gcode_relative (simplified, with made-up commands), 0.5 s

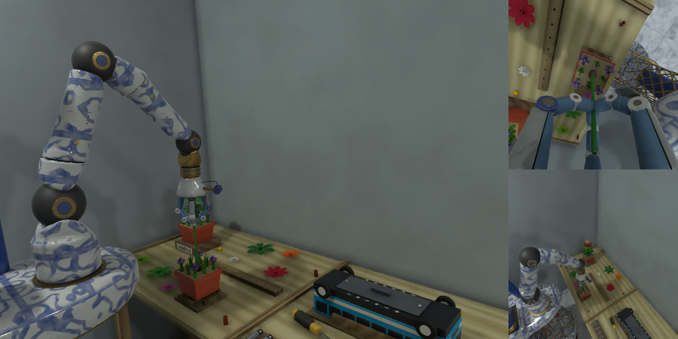R 416 -8 245, -2 2 -100, -99 14 2, 0, tips 0 -8 132, 6 5 132, -8 3 132. Base. Camera -190 -902 599, 69 70 -18, 70 -71 -6

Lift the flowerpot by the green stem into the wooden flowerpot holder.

G91 G1 X0.0 Y0.2 Z-8.8 A0.0 B0.0 C0.0 S16.6
M100 (index) 1.0 -1.0 0.1
M100 (middle) 1.0 1.0 0.0
